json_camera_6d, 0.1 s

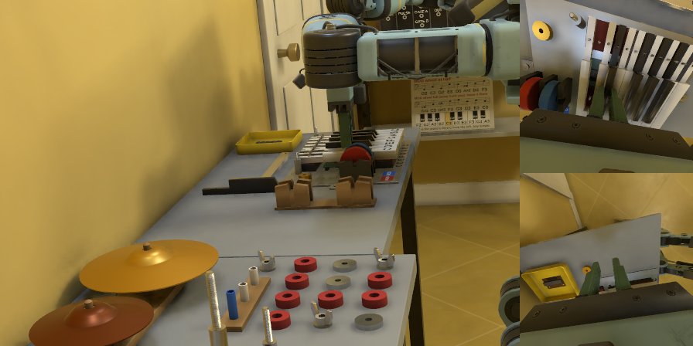R 218 -194 2026, 10 96 26, 97 -3 -26, 23. L 179 -67 1787, 11 96 26, 24 -28 93, 10. Base. Camera 468, -11 -96 -26
{"right": {"position": [0.218, -0.194, 2.026], "rotation": [0.238, -0.282, 0.930, 0.966, -0.035, -0.258], "gripper": 0.023}, "left": {"position": [0.179, -0.067, 1.787], "rotation": [-0.964, 0.035, 0.263, 0.243, -0.278, 0.929], "gripper": 0.010}, "base": [0.000, 0.000, 0.000]}

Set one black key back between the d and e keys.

{"right": {"position": [0.218, -0.194, 2.026], "rotation": [0.238, -0.282, 0.930, 0.966, -0.035, -0.258], "gripper": 0.023}, "left": {"position": [0.179, -0.067, 1.787], "rotation": [-0.964, 0.034, 0.262, 0.243, -0.277, 0.930], "gripper": 0.025}, "base": [0.000, 0.000, 0.000]}
